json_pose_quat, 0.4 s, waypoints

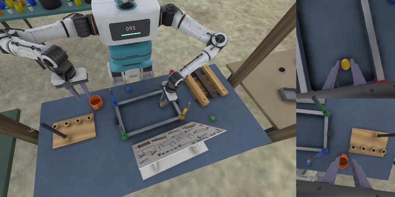R 373 -300 248, 0 0 -100, 4 -100 0, 38. L 401 137 19, 1 -18 -98, -100 -4 0, 29. Base. Camera 806 -91 854, -48 15 -86, 25 97 3
{"right": {"position": [0.373, -0.300, 0.248], "rotation": [0.001, 1.000, 0.021, -0.001], "gripper": 0.038}, "left": {"position": [0.401, 0.137, 0.019], "rotation": [0.060, 0.718, -0.690, 0.065], "gripper": 0.029}, "base": [0.000, 0.000, 0.000]}

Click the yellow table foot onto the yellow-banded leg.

{"left": {"position": [0.414, 0.146, 0.074], "rotation": [0.063, 0.759, -0.644, 0.073], "gripper": 0.000}}
